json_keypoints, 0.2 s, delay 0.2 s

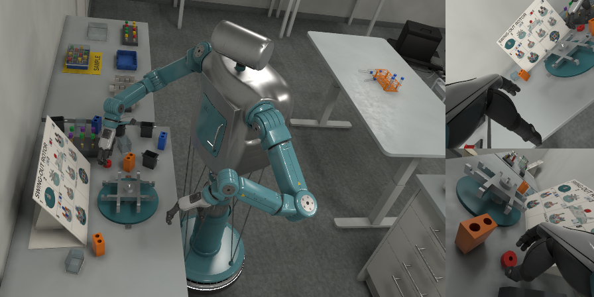R 488 -175 48, 0 0 -100, 65 76 0, 49, tips 15 15 124, 21 79 125, 4 79 125. L 380 351 203, 0 0 -100, -94 34 0, 96, tips 15 10 124, 21 -102 125, 4 -103 125. Base. Camera 894 1137 1329, -46 -61 -64, -87 47 18
{"right": {"points": [487.5, -174.2, 167.7, 465.4, -201.0, 47.8, 510.3, -148.1, 47.7], "thumb": [15.3, 14.7, 124.1], "index": [21.1, 79.3, 125.2], "middle": [4.2, 78.8, 124.8]}, "left": {"points": [379.2, 351.6, 323.5, 324.9, 370.8, 203.3, 434.1, 331.8, 203.7], "thumb": [15.1, 9.6, 123.8], "index": [21.4, -102.4, 125.3], "middle": [4.3, -103.1, 125.5]}, "base": [0.0, 0.0, 0.000]}

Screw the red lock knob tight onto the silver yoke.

{"right": {"points": [487.7, -174.4, 150.9, 467.7, -198.6, 30.9, 508.3, -150.7, 30.9], "thumb": [15.3, 20.7, 124.1], "index": [21.1, 73.8, 125.2], "middle": [4.2, 73.8, 124.8]}, "left": {"points": [379.2, 351.5, 323.5, 324.9, 370.7, 203.3, 434.2, 331.8, 203.7], "thumb": [15.2, 9.5, 123.9], "middle": [4.4, -103.6, 125.5]}}
